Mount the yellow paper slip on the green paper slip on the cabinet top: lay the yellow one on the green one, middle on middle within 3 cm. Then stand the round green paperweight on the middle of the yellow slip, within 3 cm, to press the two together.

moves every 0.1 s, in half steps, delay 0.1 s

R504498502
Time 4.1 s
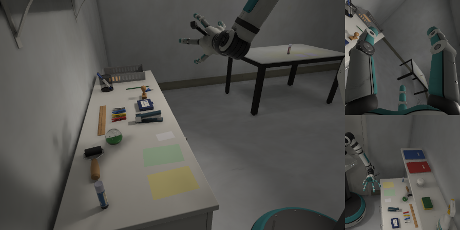C529 R527532468476507597597499524158t500410647i585472647m553573647r447573647l415472647e598443397

Ri502499499l498499499
Ri510497495l490497495
Ri519494489l481494489
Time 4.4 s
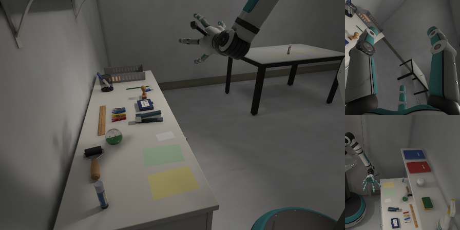C529 R527532468476507597597499524158t500410647i586472646m553573647r447573647l414472646e598443397

Ri518494489l482494489
Ri516495489l484495489
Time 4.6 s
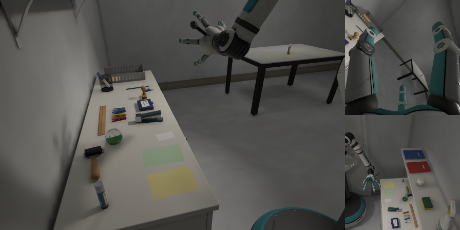C529 R527532468476507597597499524158t500410647i598468640m553573647r447573647l402468640e598443397

Ri512496491l488496491
Ri507498494l493498494
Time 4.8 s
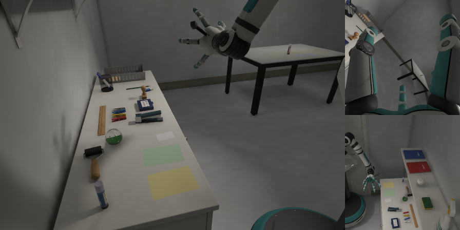C529 R527532468476507597597499524158t500410647i607465634m553573647r447573647l393465634e598443397

Ri504499496l496499496
hold
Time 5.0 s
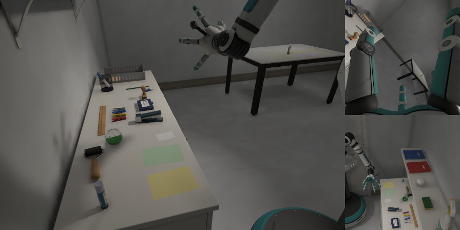C529 R527532468476507597597499524158t500410647i611464631m553573647r447573647l389464631e598443397

R505508494492506507500t500504500m498497500r502497500
R507522485478514519500t500507500m496494500r504494500
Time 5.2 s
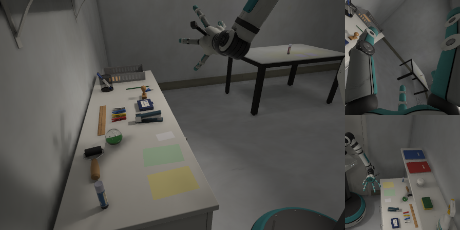C529 R527533468477508597597500523158t500410647i612464629m553573647r447573647l388464629e598443397

R508536473463524533500t500510500m494492500r506492500
R513548462448534546500t500510500m494492500r506492500
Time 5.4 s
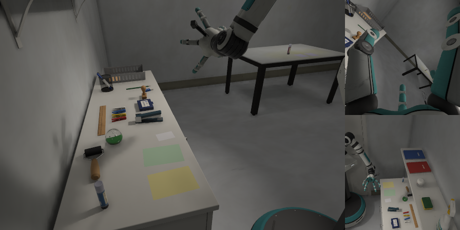C529 R528536465482516597598511516153t500415647i612464629m550568647r450568647l388464629e597443396

R514556451440542554500t500509500m494492500r506491500
R512558446438548558500t500507500m494491500r506491500
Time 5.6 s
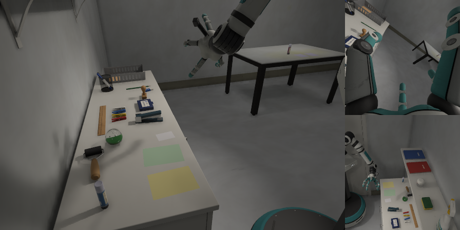C529 R530543460491534594595531497140t500422647i613464629m546563647r454563647l388464629e598442394

R507554442440554558500t500505500m494491500r506491500
R505552436440558558500t500505500m494491500r507491500
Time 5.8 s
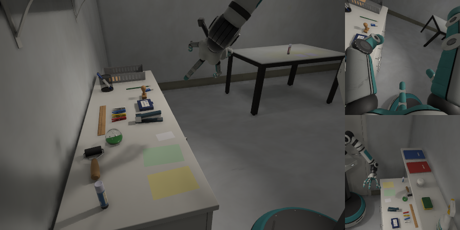C529 R531550454499554584583548471128t500427647i613464629m542558647r458558647l388464629e600441393

R504550434443564557500t500506500m493491500r507491500
R500546434444568554500t500507500m493491500r507491500
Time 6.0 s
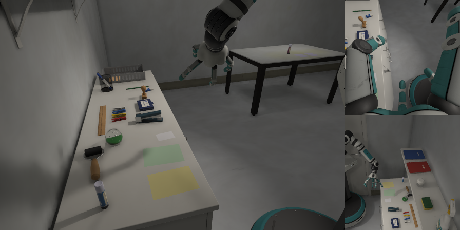C529 R531557446503571570561555442118t500430647i613464629m539553647r462552647l388464629e601440393

R496542432444572549500t500508500m493491500r507491500
R493540433446576546500t500508500m493491500r507491500
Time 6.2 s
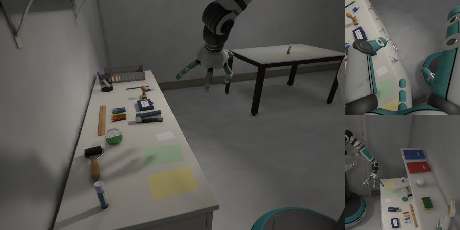C529 R531562438503585553531550419106t500434647i613464629m535547647r466547647l388464629e602440394

R490538431450580543500t500509500m493491500r507491500
R487536432450582537500t500508500m493490500r507490500
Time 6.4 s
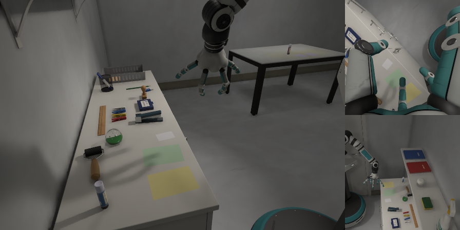C529 R529567429501594535497535406094t500439647i613464629m531542647r470542647l388464629e603439395

R486534434451584530500t500508500m493490500r507490500
R483534437453586527500t500509500m493491500r504494500
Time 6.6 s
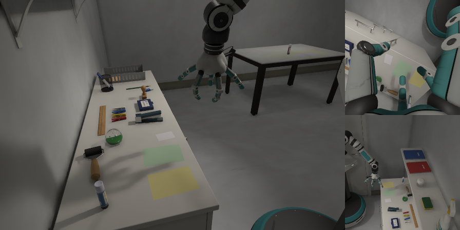C529 R527571421496598517464515408081t500444647i613464629m527537647r474537647l388464629e603440396

R482532439455586521500t500510500m497495500r503495500
R481528441456588515500t500511500m498497500r503496500
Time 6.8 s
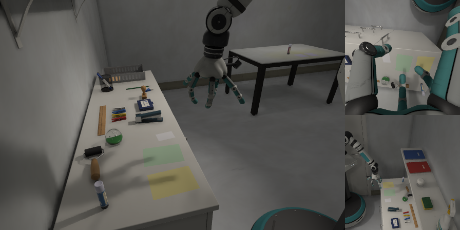C529 R524575413490600502435495424070t500450647i613464629m523532647r477532647l388464629e602440397

R478526442457588511500t500512500
R479526446457588507500t500504499m497496499r503496499
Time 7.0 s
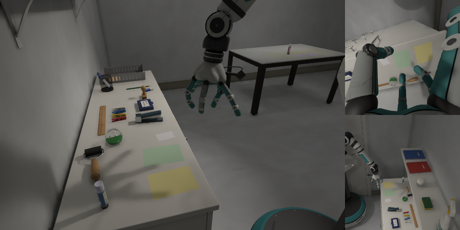C529 R521578406484598490414481453063t500456647i613464629m522530647r478530647l388464629e600442398

R479526446457586502500t500511496i498500502m493491496r506491496l501500502
R478526448459586499500t500503500i501500500m499500500r500500499l499500500
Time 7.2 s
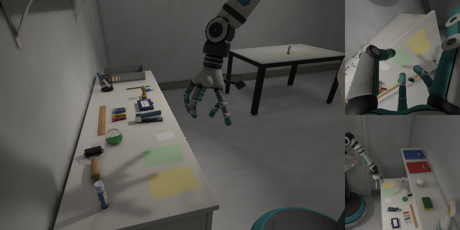C529 R518581400477596482404475488057t500461647i613464629m521528647r480528647l387464629e598443398

R479524451459586494500t500505499i500500501m499498499r501498499l501500501
R480524453458584492500t500498502i501500500m503504502r497505502l501500500
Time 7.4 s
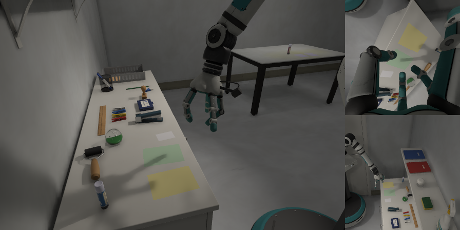C529 R515584394472593476406477524049t500465645i613463629m518526645r481525645l387463629e595445398

R480524453458582492500t500499501l501500500
R479524455457582489500m502503501l499500499
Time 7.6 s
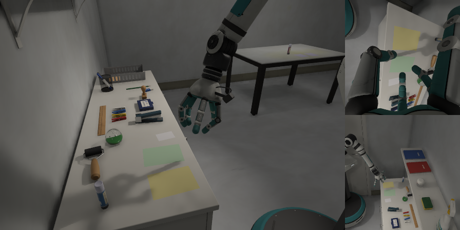C529 R512586389466590472418487556052t500465646i613463629m519527646r480527646l389464630e593447397

R478524457458582487500
R478524457458580487500
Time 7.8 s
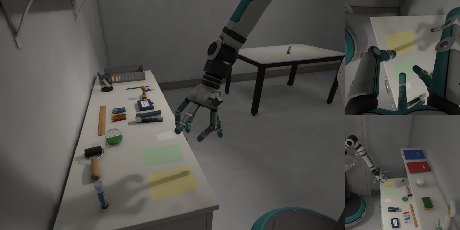C529 R509589384461587469440501580055t500464647i612464630m521528647r479529647l388464629e590449396

R482524459457580484500
R482522459455578484500i502499498
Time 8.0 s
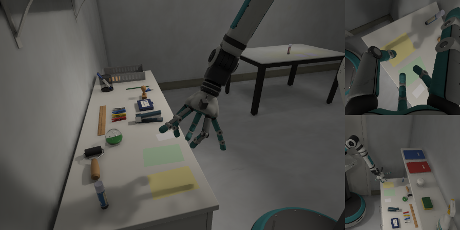C529 R506592379456584468467518593056t500464647i611464631m521529647r479529647l387464629e587451394

R480522462456576486500
R479522464456576486500
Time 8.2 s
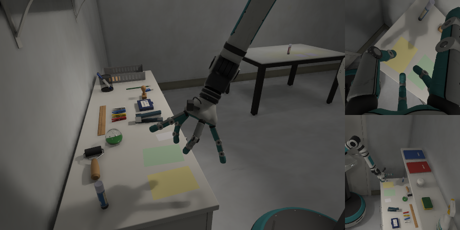C529 R503594374452582468498536593056t500464647i612464630m521529647r479529647l387464629e584454392

R479522464456576486500i500500499
R481522465456576486500
